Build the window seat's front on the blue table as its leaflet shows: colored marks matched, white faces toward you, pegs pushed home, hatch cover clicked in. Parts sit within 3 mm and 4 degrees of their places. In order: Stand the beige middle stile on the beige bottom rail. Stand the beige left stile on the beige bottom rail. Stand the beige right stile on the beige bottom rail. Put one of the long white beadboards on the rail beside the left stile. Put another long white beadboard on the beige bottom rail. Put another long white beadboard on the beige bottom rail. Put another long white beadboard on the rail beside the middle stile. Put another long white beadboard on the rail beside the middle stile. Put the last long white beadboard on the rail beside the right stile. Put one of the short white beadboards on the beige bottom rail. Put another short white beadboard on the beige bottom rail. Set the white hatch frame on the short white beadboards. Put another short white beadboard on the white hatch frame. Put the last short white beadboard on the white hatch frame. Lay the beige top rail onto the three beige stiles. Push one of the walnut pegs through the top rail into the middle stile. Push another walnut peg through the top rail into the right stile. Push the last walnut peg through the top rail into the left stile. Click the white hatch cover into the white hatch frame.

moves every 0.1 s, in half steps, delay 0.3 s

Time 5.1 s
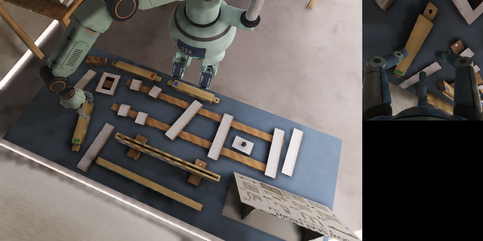C568 R396731357503600503600497491060t500459646i531518646m469518646e454623399

R498506502
hold
R500500500
Rt500489500i491495500m509495500
Rt500487500
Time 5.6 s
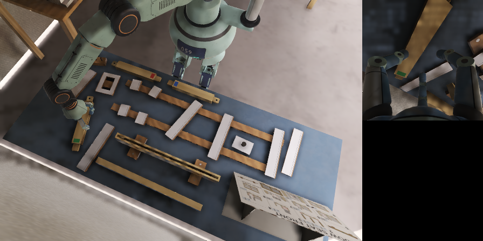C568 R394740351501600500600499491066t500459646i535520647m465520647e453633396

Ri492495500m508495500
hold
hold
hold
hold
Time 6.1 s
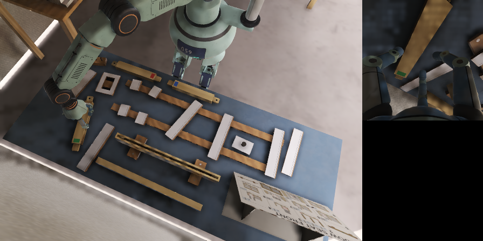C568 R394740351501600500600499491062t500447647i527516647m473516647e453633396

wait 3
R496514504
R489530505
R489542505502500502500
R494542501
R498534500
R500524500
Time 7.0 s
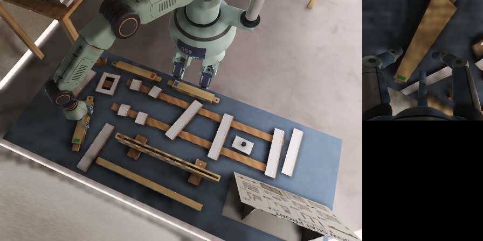C568 R393744352501600500600499491061t500446646i526515647m474515647e452636397

R500514500
hold
hold
hold
Rt500519500
